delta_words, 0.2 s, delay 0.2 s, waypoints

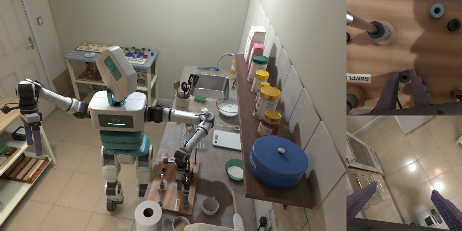R -598 784 746, -1 94 -34, -68 25 69, 128. L 79 1160 831, 0 100 0, 1 0 100, 26. Base. Camera 1193, 2 61 79, 100 -4 0

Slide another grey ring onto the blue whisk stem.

R tipaway 0 L left 17 up 56 near 4 ccw 1 close 4 B500500500
